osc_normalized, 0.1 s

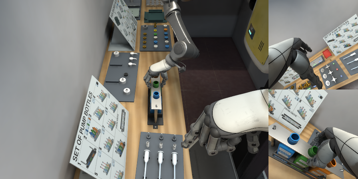R 505 -49 981, 3 1 -100, 100 -1 3, 44, tips 14 21 134, 26 81 135, 7 81 135, -11 46 60. L 414 538 1389, 0 0 -100, -100 0 0, 74, tips 9 10 133, 16 -112 134, 6 -47 80, -11 -44 72. Base. Camera 550 769 1760, 6 -71 -70, -100 -4 -4

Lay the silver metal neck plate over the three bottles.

[0.001, 0.001, -0.004, 0.000, 0.000, 0.000, 0.44, 0.000, -0.021, 0.000, 0.000, 0.009, 0.002, -0.003, 0.009, 0.002, 0.000, 0.000, 0.000, 0.000, 0.000, 0.000, 0.000, 0.000, 0.000, -0.42, 0.000, 0.000, 0.000, 0.000, 0.000, 0.000, 0.000, 0.000, 0.000, 0.000, 0.000, 0.000, 0.000, 0.000, 0.000]
